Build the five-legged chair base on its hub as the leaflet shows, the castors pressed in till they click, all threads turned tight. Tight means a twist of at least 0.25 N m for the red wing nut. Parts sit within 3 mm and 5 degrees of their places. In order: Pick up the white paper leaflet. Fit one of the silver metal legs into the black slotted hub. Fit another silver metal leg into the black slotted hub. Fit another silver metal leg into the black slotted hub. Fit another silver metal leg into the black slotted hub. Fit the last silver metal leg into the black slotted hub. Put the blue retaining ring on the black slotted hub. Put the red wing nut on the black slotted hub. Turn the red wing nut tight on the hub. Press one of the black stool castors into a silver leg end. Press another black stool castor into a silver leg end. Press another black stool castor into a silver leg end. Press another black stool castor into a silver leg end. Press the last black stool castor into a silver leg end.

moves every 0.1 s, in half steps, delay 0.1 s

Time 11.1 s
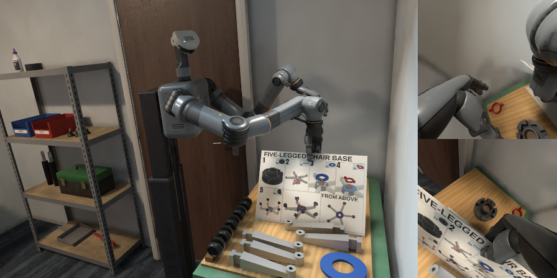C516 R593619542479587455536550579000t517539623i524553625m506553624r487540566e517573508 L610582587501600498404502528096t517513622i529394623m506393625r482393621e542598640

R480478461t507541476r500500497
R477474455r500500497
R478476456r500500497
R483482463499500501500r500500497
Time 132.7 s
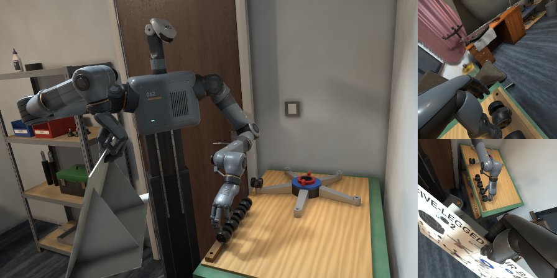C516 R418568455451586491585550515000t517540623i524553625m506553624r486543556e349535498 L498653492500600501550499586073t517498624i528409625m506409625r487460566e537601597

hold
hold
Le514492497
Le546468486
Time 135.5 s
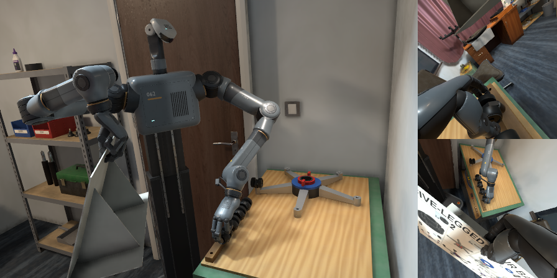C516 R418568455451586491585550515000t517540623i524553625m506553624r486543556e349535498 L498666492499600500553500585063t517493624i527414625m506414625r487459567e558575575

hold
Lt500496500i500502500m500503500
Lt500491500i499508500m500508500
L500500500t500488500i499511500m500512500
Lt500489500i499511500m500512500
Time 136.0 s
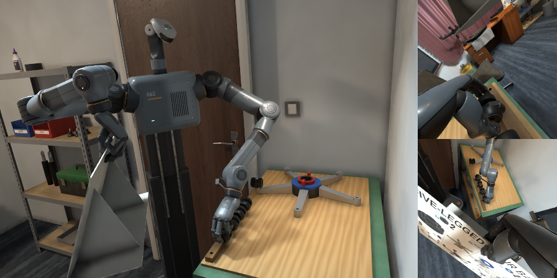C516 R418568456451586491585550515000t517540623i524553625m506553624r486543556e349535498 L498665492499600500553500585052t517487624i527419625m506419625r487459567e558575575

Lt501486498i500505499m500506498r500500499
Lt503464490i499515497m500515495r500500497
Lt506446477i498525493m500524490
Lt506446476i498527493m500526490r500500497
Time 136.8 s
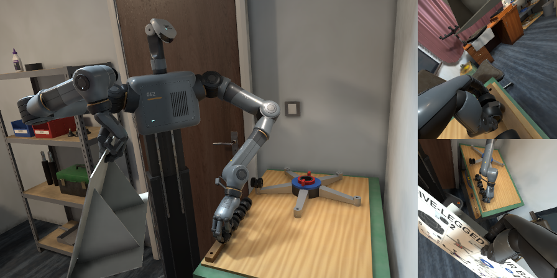C516 R418568455451586491585550515000t517540623i524553625m506553624r486543556e349535498 L498662492500600500553500585045t515483624i526422625m506421624r487459561e560572576

L519408519500490500500t507455483i498524494m500524492
L540410535500480500500t506462488i498520496m500521494r500499497e537440553
L563424552500470500500t506467491i499517497m500518495e533442577
L578454566500462500500t505470492i499516497m500516496e525450597
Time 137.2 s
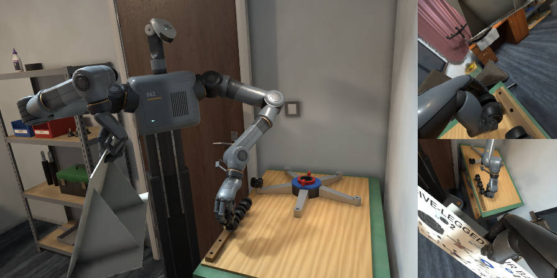C516 R418568455451586491585550515000t517540623i524553625m506553624r486543556e349535498 L505644497500600499543501590046t516484624i526422625m506421625r487459558e568560587

L590478575500458500500t504471493i499515497r500499499e513458604
L595494577502456499500t504465490i499518497m500518495e505458600
L595500579502454499500t506451480i498526493m500526491e498454592
L593502578500454500500t507445475i498530492m500529489e493446579
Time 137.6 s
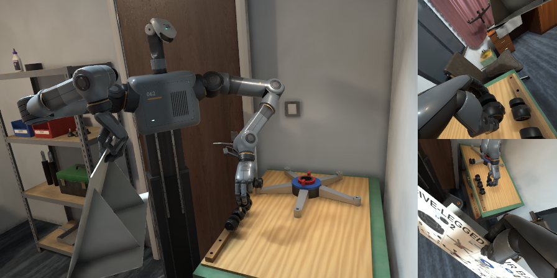C516 R418568456451586491585550515000t517540623i524553625m506553624r486543556e349535498 L524639513500600499512501599046t517484624i526422625m506422625r486458556e569550609

L593502578500454500500t507444473i497530491
L595502577502454499500
L593502578502454499500t507446475
L593500578500454500500t507449478i498528493m500527490
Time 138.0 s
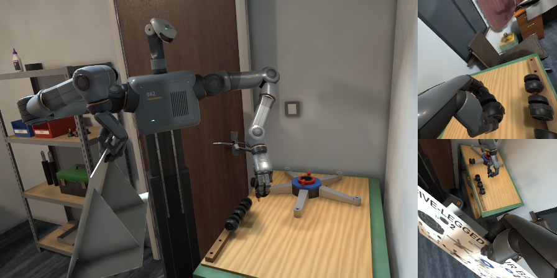C516 R418568456451586491585550515000t517540623i524553625m506553624r486543556e349535498 L545639530500600499477501597045t516483624i526422625m506422625r486458556e567536621

L595500577501454502500t506455482i498524494m500524492r500499500
L595500577501454502500t505461487i498520496m500520494
L594500575500454500500t505466490i499517497m500518495
L595500577502452499500t504469492i499516497m500516496
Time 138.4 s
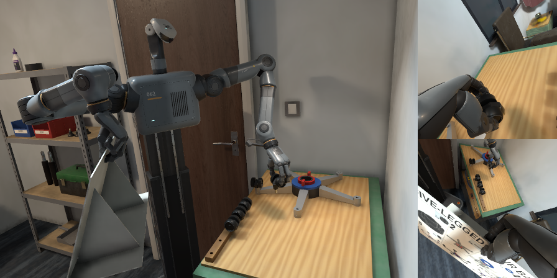C516 R418568456450586491585550515000t517540623i524553625m506553624r486543556e349535498 L565639547500600499446501584046t516484624i526422625m506422625r486457556e564521623

L593500578502452499500t503471493i499515498m500515496
L593500578500454500500t503465490i499518497m500518495
L593500578500454500500t505453482i498525494m500524492
L595500577500452500500t507446476i498529492m500528490
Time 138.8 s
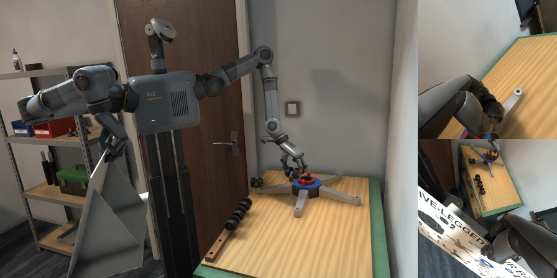C516 R418568455451586491585550515000t517540623i524553625m506553624r486543556e349535498 L586639563500600499420501560046t517484624i526422625m506422625r486457556e562514621

L595498577502454499500t507445474i498530491m500529489
L593498578502454499500t508444473
L595498577501454497500t508445475
L593500578499454498500t507448477i498528492m500527490
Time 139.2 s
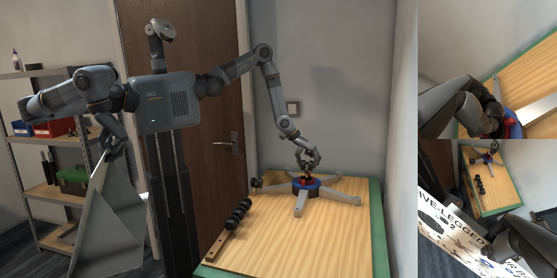C516 R418568455451586491585550515000t517540623i524553625m506553624r486543556e349535498 L607639580500600500404500529045t516483624i526422625m506422625r486457556e561513622

L592500576500454500500t506452481i498525493m500525491
L592500576502454499500t505459486i498521495m500521493
L594498575501454497500t505465490i499517497m500518495
Rt509539477 L594500575501454497500t504469492i499516497m500516496
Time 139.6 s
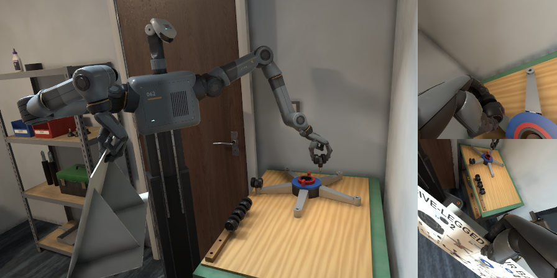C516 R418568456451586491585550515000t517540623i524553625m506553624r486543556e349535498 L627639597500600500400500494046t516484624i526422625m506422625r486457556e562517623

L594506575501456497500t504471493i499515498m500515496
L585520568502460499500t504466491i499517497m500517495
L571534558500464500500t505455483i498523494m500523492
L548546540500474500500t506447477i498528492m500527490
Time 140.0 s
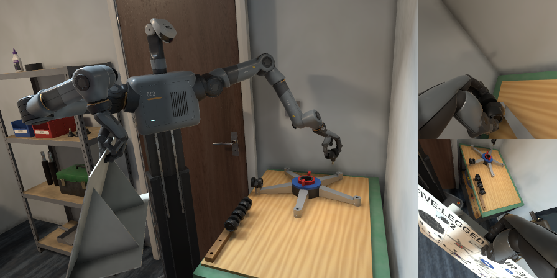C516 R418568456451587491585550515000t517540623i524553625m506553624r486543556e349535498 L646642612500600500407500463046t517484624i526422625m506422625r486457556e565531625

L529550524502486499500t507444474i498530491m500529489
L512540511504494499500t508444473
L503528503501498497500t508445474
Lt507448477i498528493m500527490
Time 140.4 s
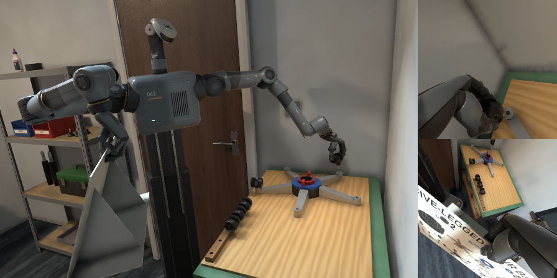C516 R418568456450586491585550515000t517540623i524553625m506553624r486543556e349535498 L652652617500600500411500454045t516484624i526422625m506422625r486457556e565543625

L497504499t507452481i498525494m500525492
Lt506458485i498521495m500521493
Lt505464489i499518496m500518494
Lt504468491i499516497m500517495
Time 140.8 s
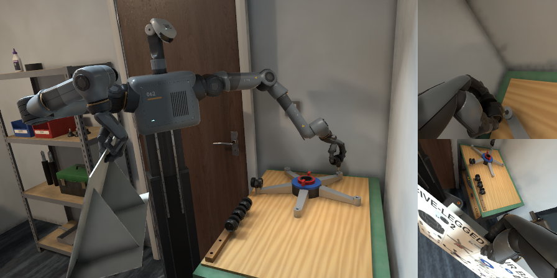C516 R418568456450586491585550515000t517540623i524553625m506553624r486543556e349535498 L652653617501600500411501454046t517484624i526422625m506422625r486457556e565543625

Lt503470492m500516495
Lt504465490i499518497m500518495
Lt505454483i498524494m500524492
L500500500t507446476i498529492m500528490
L506502494501500497500t507445474i498530491m500529489
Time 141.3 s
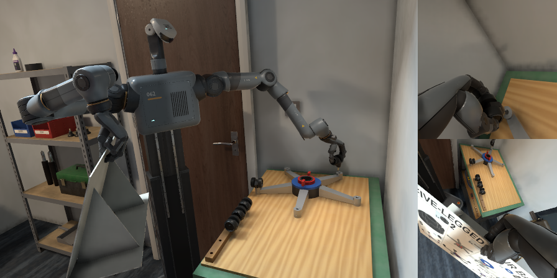C516 R418568456450586491585550515000t517540623i524553625m506553624r486543556e349535498 L652653617501600500411501454045t517484623i526422625m506422625r486457556e565543625

L509506488
L506508492501500497500t507446475i498529492m500528489
L503510497t507448478i498528493m500527490
L501512502t506452480i498526493m500525491
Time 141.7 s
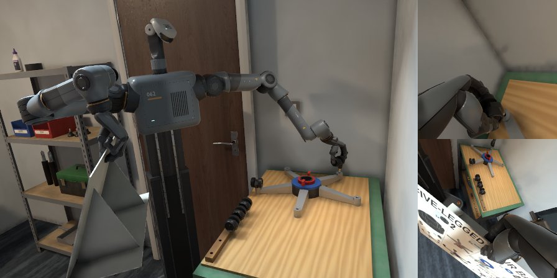C516 R418568455450586491585550515000t517540623i524553625m506553624r486543556e349535498 L654654615502600501411503454045t517484623i526422625m506422625r486457556e565547624

L499514503t505457485i498522495m500522493
L499512503t504463488i499519496m500519494
L499512503t504466491i499517497m500517495e504510492
L496518506t504469492i499516497m500516496
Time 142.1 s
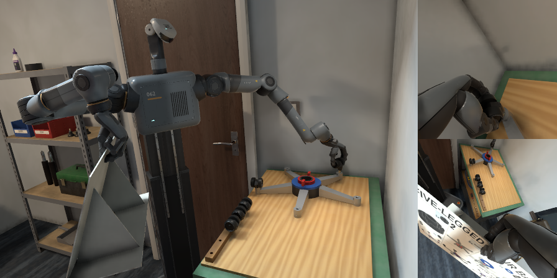C516 R418568456451586491585550515000t517540623i524553625m506553624r486543556e349535498 L653658616502600501411503454046t517484623i526422625m506422625r486457556e565549623

L496522508t504464490i499518497m500518495
L496528506t505456485i498523495m500522493
L499530503t506448478i498527493m500526490
L500528500t507445474i498529491m500528489
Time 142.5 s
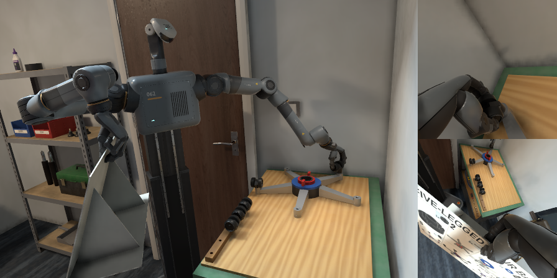C516 R418568456451587491585550515000t517540623i524553625m506553624r486543556e349535498 L653662617503600501411503454045t516484623i526423625m506422624r486457556e565554623

L497534499t508444474
L497536499t507445474i498529491m500528489
L499534498t507445475i498529492m500528490
L498518501t507448477i498528492m500527490
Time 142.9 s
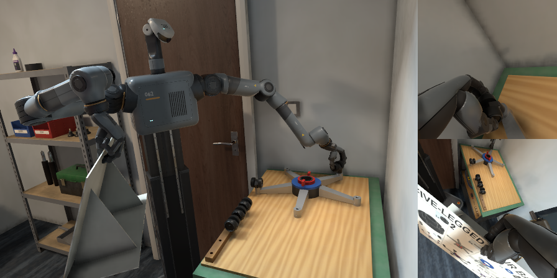C516 R416568455451587491585550515000t517540623i524553625m506553624r486543556e349535498 L653662617504600501412504453045t516484623i526423624m506422624r486457556e565556622

L496504506t507449479i498527493m500526491
L494502508t506451481i498526494m500525492
L493500511t505453482i498524494m500524492
L493500511t505455484i498523495m500523493
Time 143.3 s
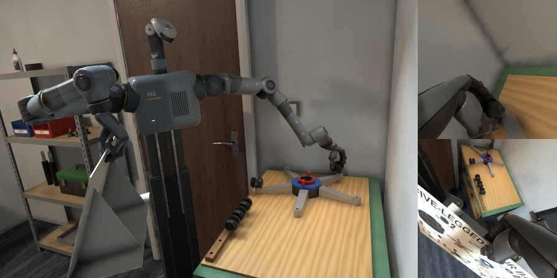C516 R418568455450586491585550515000t517540623i524553625m506553624r486543556e349535498 L653662618503600501412503454045t517484623i526422625m506422624r486457556e565553623

R499498503 Lt504457485i498522495m500522493
Lm500521493
R503498501 Lt503458486
L500502500
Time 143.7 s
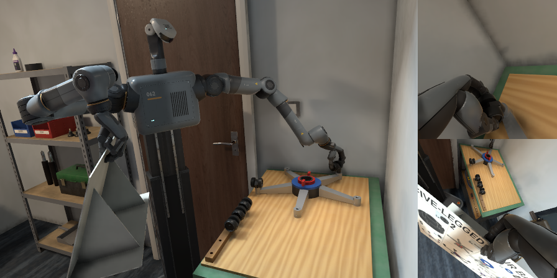C516 R418568455451586491585550515000t517540623i524553625m506553624r486543556e349535498 L652662618503600501412503453046t517484623i526422625m506422624r486457556e565553624

Lt503456485i498523495m500522493
Lt502465490i499518496m500517495
Lt500488498i500506499m500506499
L498500501t500501500i500499500m500499500
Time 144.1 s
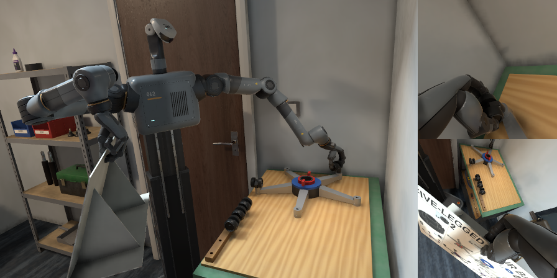C516 R418568455451586491585550515000t517540623i524553625m506553624r486543556e349535498 L652662618503600501412503453046t517485623i526422625m506422624r486457556e565553624

L498498501t500501500i500499500m500499500
L500496500t500502500i500499500m500499500
R498498501 L500490500t500502500i500498500m500498500
L500480500t500505500i500495500m500495500r500501502
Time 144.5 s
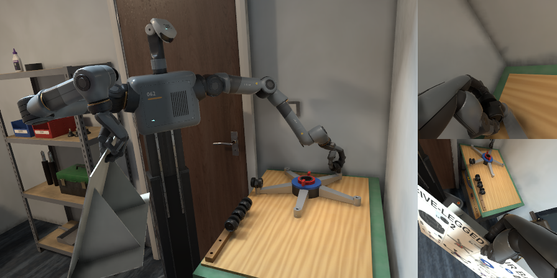C516 R418568455450586491585550515000t517540623i524553625m506553624r486543556e349535498 L652661618502600501411503454052t517487623i527419625m506420625r486457556e565552624

Rt507539477 L500462500t500510500i501489500m500489500r500501505
L498450501t499511500i501488500m500488500r500501505
L494448496501504502500t499507500i501493500m500493500r500501505
L485454486501512502500t500502500i500499500m500499500r500501505
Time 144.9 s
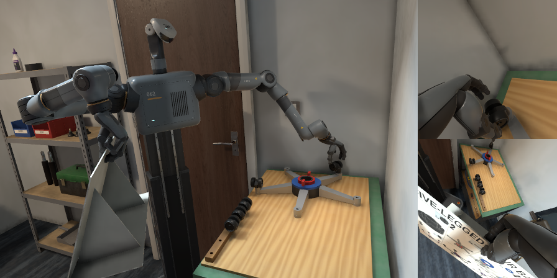C516 R418568455450586491585550515000t517540623i524553625m506553624r486543556e349535498 L651651618502600501411503455074t517498624i528407625m506408625r487458562e565541625

L468466469503526501500i500502500r500501504
L449478452505538502500r500501503
L435492442505546502500
L428502438503552503500
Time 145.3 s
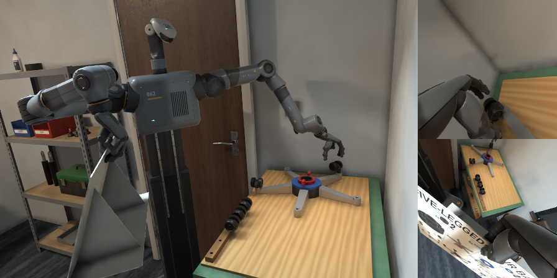C516 R418568455450586491585550515000t517540623i524553625m506553624r486543556e349535498 L642646608503600504402504479073t517498624i528409625m506409625r487460566e564530626

L425506437503554503500
L427506436505552502500
L428506438505552502500
L428506438505554502500
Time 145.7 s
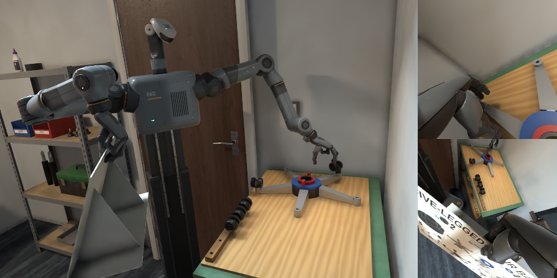C516 R418568455450586491585550515000t517540623i524553625m506553624r486543556e349535498 L626647595504600507402502519073t517498624i528409625m506409625r487460566e563524625

L423506438504554501500
L418506442504552499500
L416504442504552499500
L413506444504554499500
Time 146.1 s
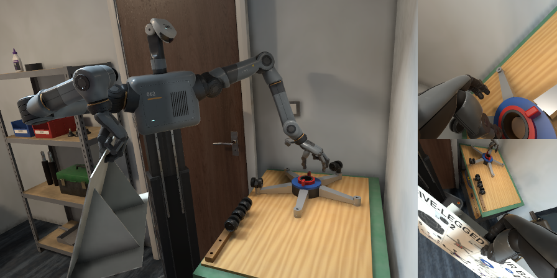C516 R418568455450586491585550515000t517540623i524553625m506553624r486543556e349535498 L608648582508599509417502556073t517498624i528409625m506409625r487460566e563522624

L407506446504554499500
L403504447504552499500
L400504450503552497500
L396506451503554497500
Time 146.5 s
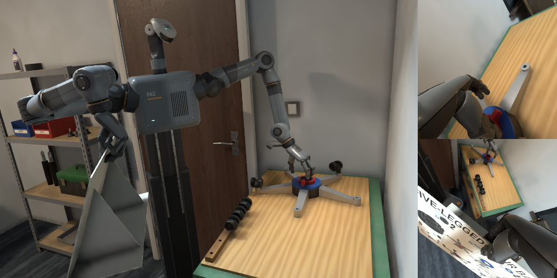C516 R418568455450586491585550515000t517540623i524553625m506553624r486543556e349535498 L590649572513599508442501581073t517498624i528409625m506409625r487460566e563522624

L393506455501554497500
L392504457501552497500
L388504458501552496500
L386504459501552496500
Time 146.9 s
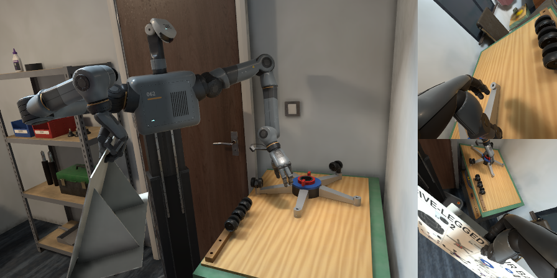C516 R418568455450586491585550515000t517540623i524553625m506553624r486543556e349535498 L564650560520598503483501599073t517498624i528409625m506409625r487460566e564527626

L384504460501550496500e504544505
L385504462501550496500e505548502
L392504463499548496500e503554501
Re501502497 L402506468499544496500e504552499
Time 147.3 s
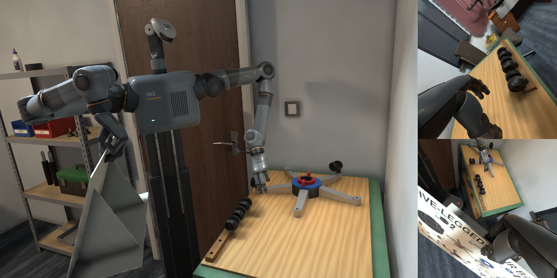C516 R418568455451586491585550515000t517540623i524553625m506553624r486543556e349535498 L539651552523597495520500598073t517498624i528409625m506409625r487460566e565537627

L421506473499538498500
L440508479499530498500
L462512488499518498500
L478512493498510501500
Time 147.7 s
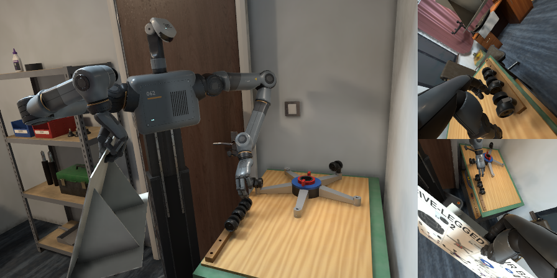C516 R418568455451586491585550515000t517540623i524553625m506553624r486543556e349535498 L525653547524597490542500591073t517498624i528409625m506409625r487460566e565546625

L490508497
hold
L499500503500500500500
hold
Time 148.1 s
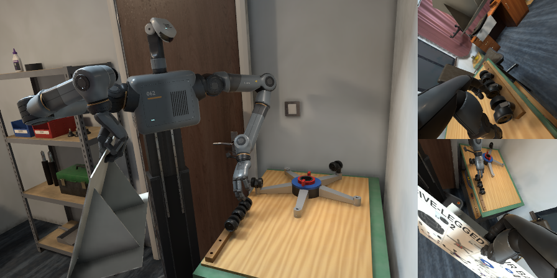C516 R418568455451586491585550515000t517540623i524553625m506553624r486543556e349535498 L524654546523597489543500590073t517498624i528409625m506409625r487460566e565548625

L500500500
hold
hold
hold
